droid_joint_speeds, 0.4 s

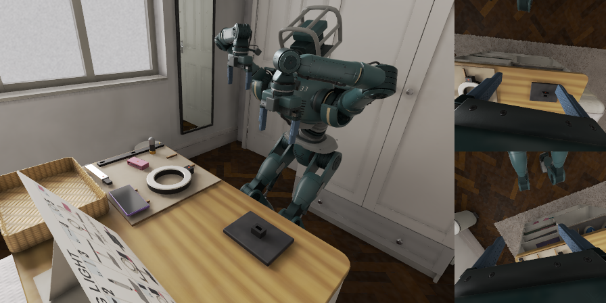R joints 143 36 -103 107 -44 97 -111, 329 -127 1086, 0 0 -100, 0 100 0, 110. L joints 131 40 -117 77 -61 98 -148, 505 273 1036, 0 0 -100, 0 100 0, 110. Torso joints 260. Base. Camera 1072 748 1334, -56 -70 -45, -79 61 4

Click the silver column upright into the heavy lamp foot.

[-0.01, -0.02, 0.00, -0.02, 0.00, 0.00, -0.01, 0.00, -0.01, 0.00, 0.00, -0.02, 0.00, 0.00, -0.02, 0.00, 0.000, 0.016, 0.009, 0.028]
